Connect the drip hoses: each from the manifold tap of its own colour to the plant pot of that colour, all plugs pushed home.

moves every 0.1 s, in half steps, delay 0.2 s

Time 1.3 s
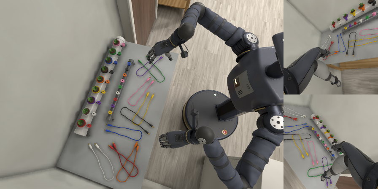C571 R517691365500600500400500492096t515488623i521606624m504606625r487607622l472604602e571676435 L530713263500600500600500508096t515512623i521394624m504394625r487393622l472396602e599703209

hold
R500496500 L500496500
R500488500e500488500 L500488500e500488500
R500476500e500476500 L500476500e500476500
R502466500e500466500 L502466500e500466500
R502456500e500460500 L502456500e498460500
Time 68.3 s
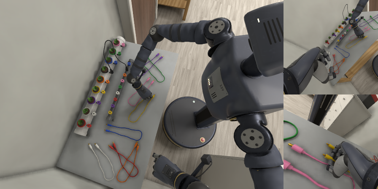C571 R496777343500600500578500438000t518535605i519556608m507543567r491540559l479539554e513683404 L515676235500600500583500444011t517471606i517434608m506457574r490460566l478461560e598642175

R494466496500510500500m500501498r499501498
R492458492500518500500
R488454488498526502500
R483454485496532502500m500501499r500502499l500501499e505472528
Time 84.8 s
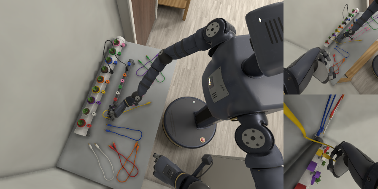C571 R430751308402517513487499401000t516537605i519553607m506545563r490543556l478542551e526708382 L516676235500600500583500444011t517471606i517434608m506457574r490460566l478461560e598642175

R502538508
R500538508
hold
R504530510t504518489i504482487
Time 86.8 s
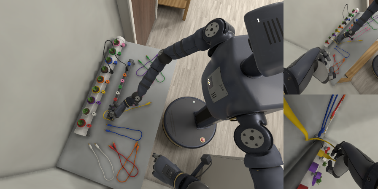C571 R430752308402517513487500401007t517532607i518563607m506543574r490540566l478540558e526708382 L515676235500600500583500444011t517471606i517434608m506457574r490460566l478461560e598642175

R546460494498504488500
R542448496495508476500t500497500i500503500e501490536
R538444497495508468500e483474535
R536444497495506464500
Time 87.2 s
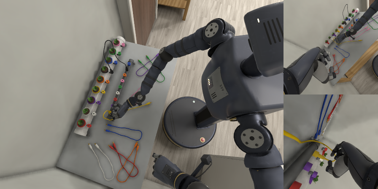C571 R438746307404523514485500401006t518531606i518563608m506543574r490540566l478539559e528708389 L515676235500600500583500444011t517471606i517434608m506457574r490460566l478461560e598642175

R542452502495504462500
R552466512493502462500
R561482520493498462500
R563496524493496462500
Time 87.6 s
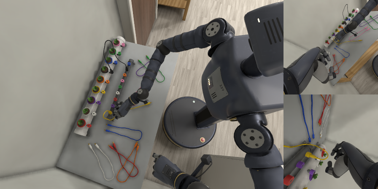C571 R447736307414548516481500402011t517529606i518565608m506544574r490540566l478539559e522699397 L515676235500600500583500444011t517471606i517434608m506457574r490460566l478461560e598642175

R561506526495494462500
R559514528495492462500
R555518526495488462500
R555520526495486464500
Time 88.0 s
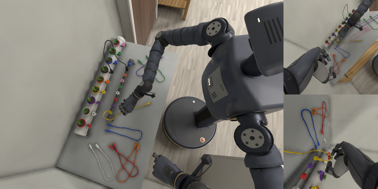C571 R461736312429570511485500401011t517529606i518565608m506544574r490540566l478539559e522693407 L515676235500600500583500444011t517471606i517434608m506457574r490460566l478461560e598642175

R551520526497484466500
R551524526499482466500e491452532
R547524524499482466500
R545526522501480466500
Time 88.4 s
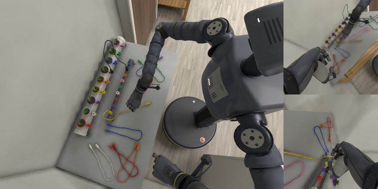C571 R474741317448585502496500400011t517529606i518565608m506544574r490540566l478539559e522684415 L515676235500600500583500444011t517471606i517434608m506457574r490460566l478461560e598642175

R545526520503478468500
R543526520503478470500
R541528520503476470500
R537530519505474472500
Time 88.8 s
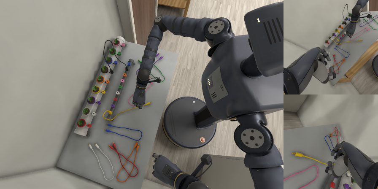C571 R484747322469595497512501401011t517529606i518565608m506544574r490540566l478539559e520677418 L515676235500600500583500444011t517471606i517434608m506457574r490460566l478461560e598642175

R535532515507474474500
R533534513507474474500
R528536511507478478500
R522536507505482484500
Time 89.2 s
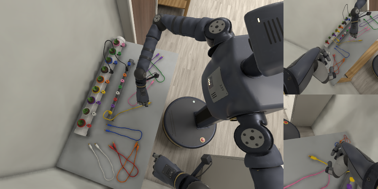C571 R493753325490599497530500405011t517529606i518565608m506544574r490540566l478539559e518677415 L515676235500600500583500444011t517471606i517434608m506457574r490460566l478461560e598642175

R514532505504490490500
R508526504
R502516502
R500508500
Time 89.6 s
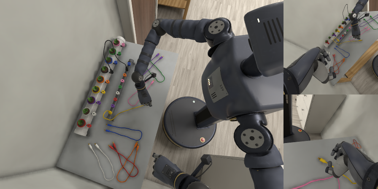C571 R497760327500600500540500408011t517529606i518565608m506544574r490540566l478539559e518681412 L515676235500600500583500444011t517471606i517434608m506457574r490460566l478461560e598642175

R500502500
hold
hold
R496524494500496500500
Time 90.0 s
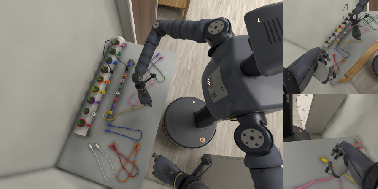C571 R497762327500600500540500408011t517529606i518565608m506544574r490540566l478539559e518682412 L515676235500600500583500444011t517471606i517434608m506457574r490460566l478461560e598642175

R492546488500494500500e493522468
R494552488e495524468
R498548496
R502538500
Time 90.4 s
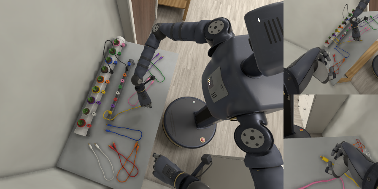C571 R496770326501600500543500410011t517529606i518565608m506544574r490540566l478539559e517686407 L515676235500600500583500444011t517471606i517434608m506457574r490460566l478461560e598642175

R500528502
R500520500
R500514500
hold
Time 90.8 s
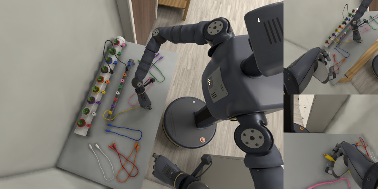C571 R497776326500600500543500409011t517529606i518565608m506544574r490540566l478539559e518689404 L515676235500600500583500444011t517471606i517434608m506457574r490460566l478461560e598642175

hold
Rt500504500i500496500
Rt500505500
Ri500495500
Ri500495500
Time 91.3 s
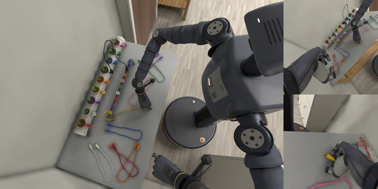C571 R496777326500600500542500409008t518530606i518564608m506544574r490540566l478539559e518690404 L515676235500600500583500444011t517471606i517434608m506457574r490460566l478461560e598642175

hold
Ri500500501
Rt501504497i501495497m500500499r500500499l501500499
Rt501512493i502488493m500500497r500500497l501500497
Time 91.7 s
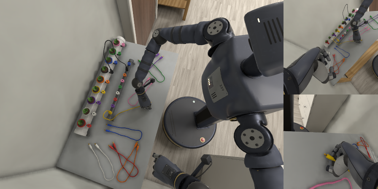C571 R496777326500600500542500409003t517533607i518559608m506544574r490540566l478539559e518690404 L515676235500600500583500444011t517471606i517434608m506457574r490460566l478461560e598642175

Rt502517490i504483489
Ri503485491m500500497r500500497
Rt502517492i503484491m500500497r500500497l501501498
Rt502516492m500500497l501501498
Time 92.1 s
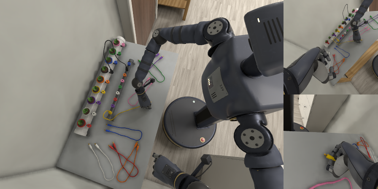C571 R496777326500600500542500409000t518535604i519557606m506543571r490540563l479539557e518690404 L515676235500600500583500444011t517471606i517434608m506457574r490460566l478461560e598642175

Ri503483490m500500497r500500497l500501498
Rm500500497r500500497l500500498
R500498500
R500490500m500500497r500501497l500501498
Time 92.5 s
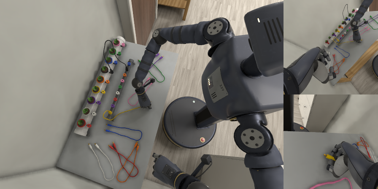C571 R496777326500600500542500409000t517536605i519557607m507544568r490540560l479540554e518690404 L515676235500600500583500444011t517471606i517434608m506457574r490460566l478461560e598642175

R498478500500502502500
R494466500498506506500
R490458502494512510500t503516491m500501498r499501499l500501499
R484454505495520516500e506468542
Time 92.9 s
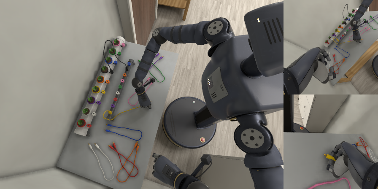C571 R496774326499600500541500409000t517536605i519557607m507544564r490541557l479541552e518688407 L515676235500600500583500444011t517471606i517434608m506457574r490460566l478461560e598642175

R482454507495526520500e508464544
R478454507493528522500r500502499e510464542
R476456505493528524500e513472538
R472456505495526524500
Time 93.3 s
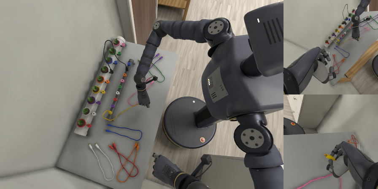C571 R492764326486599497527501404000t518536605i519557607m507545563r490541556l478542551e520680415 L515676235500600500583500444011t517471606i517434608m506457574r490460566l478461560e598642175

R470456505495526524500
R466456507497524526500
R464458507499524528500
R458456508501524530500
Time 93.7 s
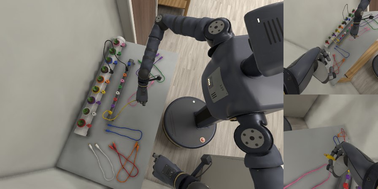C571 R485755328468595497508500400000t518536605i519557607m507545563r490543556l478542551e524679422 L515676235500600500583500444011t517471606i517434608m506457574r490460566l478461560e598642175

R456456508501524530500
R454456510503522532500
R452458510503520532500
R450458510505518532500
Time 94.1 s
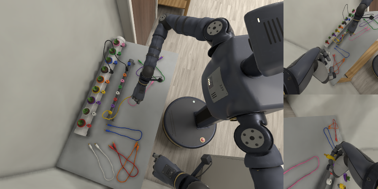C571 R476745330449586505490500400000t518536605i519557607m507545563r490543556l478542551e529684423 L515676235500600500583500444011t517471606i517434608m506457574r490460566l478461560e598642175

R448458510507518534500
R446458510507516534500
R444462510509514534500
R440466512509510536500
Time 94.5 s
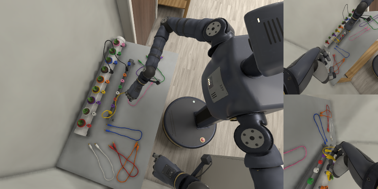C571 R464736332432571516477500403000t518536605i519557607m507545563r490543556l478542551e530688421 L515676235500600500583500444011t517471606i517434608m506457574r490460566l478461560e598642175

R436468512511508536500
R432478515511506536500t503515492i504483488
R429488515511504536500
R429504515511502536500
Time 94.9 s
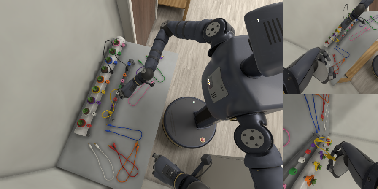C571 R450727335418551526470500405000t518536605i519557607m507545563r490543556l478542551e530692417 L515676235500600500583500444011t517471606i517434608m506457574r490460566l478461560e598642175

R431516517511500536500e503530470
R439542516509498532500e511538466
R444558514507496524500
R447558516504496512500
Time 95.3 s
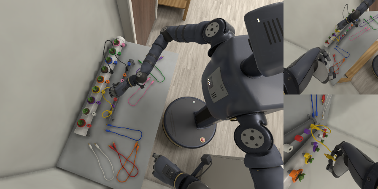C571 R435728339408526531468500405000t518536605i519557607m507545563r490543556l478542551e531699411 L515676235500600500583500444011t517471606i517434608m506457574r490460566l478461560e598642175

R443540518502498506500
R447522518
R454510514500500500500
R464502511
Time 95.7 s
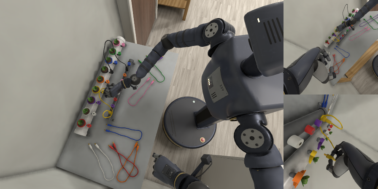C571 R423738342406517529470500405000t518536605i519557607m507545563r490543556l478542551e530704402 L515676235500600500583500444011t517471606i517434608m506457574r490460566l478461560e598642175

R476500509
R490504504
R496504500
R500504500
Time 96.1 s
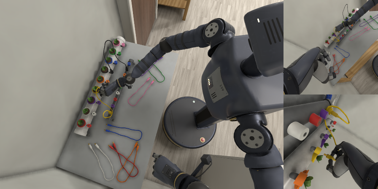C571 R416739344406517530470500405000t518536605i519557607m507545563r490543556l478542551e528704399 L515676235500600500583500444011t517471606i517434608m506457574r490460566l478461560e598642175

hold
hold
hold
R498510498
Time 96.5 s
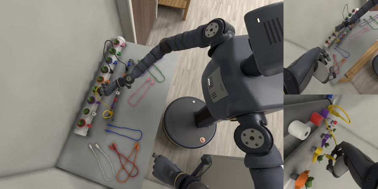C571 R416740344406517530470500405000t518536605i519557607m507545563r490543556l478542551e528704399 L515676235500600500583500444011t517471606i517434608m506457574r490460566l478461560e598642175

R496518494
R498518494
R500512498
hold
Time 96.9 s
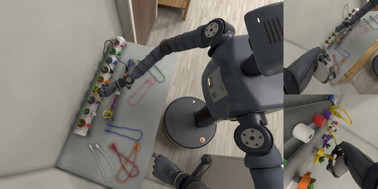C571 R415743343406517529470500405000t518536605i519557607m507545563r490543556l478542551e529706396 L515676235500600500583500444011t517471606i517434608m506457574r490460566l478461560e598642175

R504506500
R504506502
hold
R504506502
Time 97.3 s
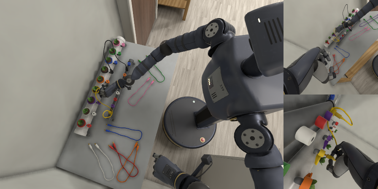C571 R416743343406517529470500405000t518536605i519557607m507545563r490543556l478542551e529706396 L515676235500600500583500444011t517471606i517434608m506457574r490460566l478461560e598642175

R506508500
R506508502
R504510506
R504512506
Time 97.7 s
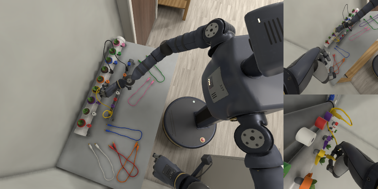C571 R416743343406517529470499405000t517536605i519557607m507545563r490543556l478542551e529706396 L515676235500600500583500444011t517471606i517434608m506457574r490460566l478461560e598642175

hold
R502508500
R502508502
R502508502
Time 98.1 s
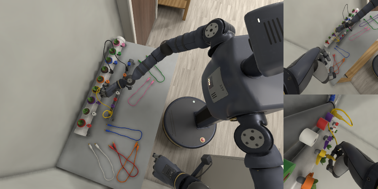C571 R416744344406517530470499405000t518536605i519557607m507545563r490543556l478542551e530707396 L515676235500600500583500444011t517471606i517434608m506457574r490460566l478461560e598642175

hold
hold
R506510502
R510512504t503515493
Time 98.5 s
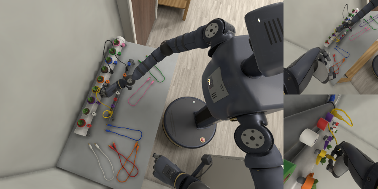C571 R416744344406517530470499405000t518536605i519557607m507545563r490543556l478542551e530707396 L515676235500600500583500444011t517471606i517434608m506457574r490460566l478461560e598642175

R506512504
R500512502
hold
R504512502
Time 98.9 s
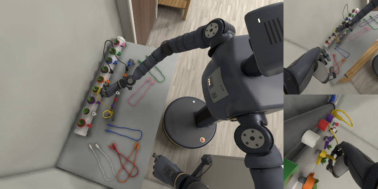C571 R417745344406517530470499405000t518536605i519557607m507545563r490543556l478542551e530707396 L515676235500600500583500444011t517471606i517434608m506457574r490460566l478461560e598642175

hold
hold
hold
R504506502t501508497i502490495
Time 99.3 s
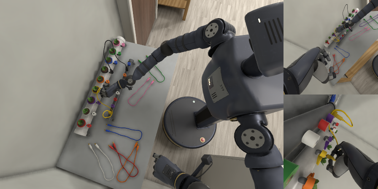C571 R417745344406517530470499405000t518536605i519557607m507545563r490543556l478542551e530707396 L515676235500600500583500444011t517471606i517434608m506457574r490460566l478461560e598642175

R504502502t500501500i500499500
R502500502t500499500i500501500
R502496502t500497500i500502499
R502484500t500497501i500502499
R502474498t500498500i500501499
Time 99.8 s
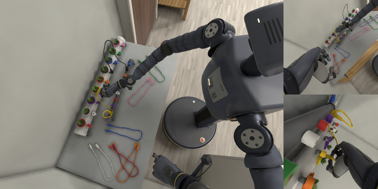C571 R417745344406518529470500405003t518534606i518560608m507545563r490543556l478542551e530707397 L515676235500600500583500444011t517471606i517434608m506457574r490460566l478461560e598642175

R502480498t500500499
Ri500501500m500499503r500499502l500499501
Rt499500500m500499506r500497503l501498505
Rt500504501i500497501m500499511r500498510l501497508
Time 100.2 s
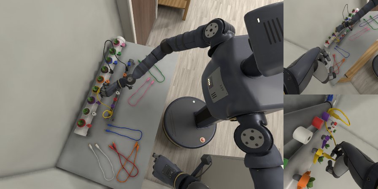C571 R418741344406517530470500405006t518532606i518561607m507545563r490543556l478542551e530706399 L515676235500600500583500444011t517471606i517434608m506457574r490460566l478461560e598642175

Ri500496501
Rt500504500i500496500r500500506
Ri501495500
Rt500502500i501495500
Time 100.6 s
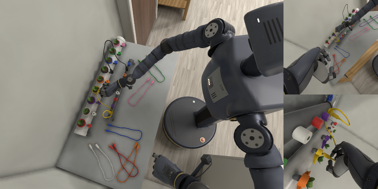C571 R418741344406517530470500405000t518535607i518559608m507543573r490540565l479539559e530706399 L515676235500600500583500444011t517471606i517434608m506457574r490460566l478461560e598642175

Ri500498500
R500500500t500501499i500496498
Rt501509494i502489493m500500498r500500498l500501498
Rt502516490i504483489m500500497r500500497l501500497
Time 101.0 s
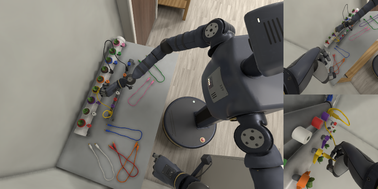C571 R418741343406517530470500405000t517536607i519556609m507543574r490540566l479539559e530706399 L515676235500600500583500444011t517471606i517434608m506457574r490460566l478461560e598642175

Rt503518489i504482488m500500497l501500497
Rm500500497r500500497l501501497
R500508502m500500497r500500497l501500498
R502514504m500500497l500500498
